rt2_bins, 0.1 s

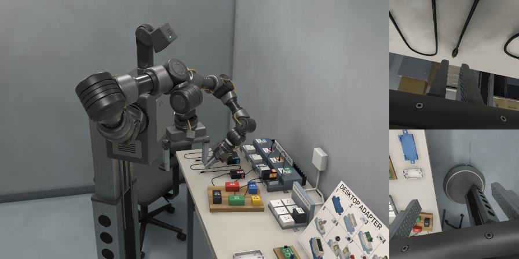R 331 -350 501, 0 0 -100, -77 -64 0, 110. L 177 413 43, -61 -36 -71, 51 -86 0, 19. Base. Camera 716 -1465 1179, -28 86 -43, 95 31 1

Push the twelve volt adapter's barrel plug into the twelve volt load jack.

0 128 128 128 128 128 128 0 125 127 122 128 128 128 212 128 128 128
